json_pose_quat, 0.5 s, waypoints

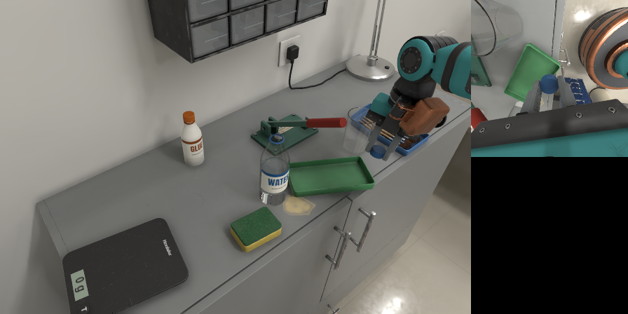R 544 -93 109, 8 15 -99, -95 -29 -12, 30. Camera 258 520 654, 59 -43 -68, -61 -80 -2
{"arm": {"position": [0.544, -0.093, 0.109], "rotation": [0.084, -0.802, 0.591, 0.013], "gripper": 0.030}}

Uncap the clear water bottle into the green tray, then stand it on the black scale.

{"arm": {"position": [0.579, -0.079, 0.027], "rotation": [0.086, -0.802, 0.590, 0.012], "gripper": 0.000}}
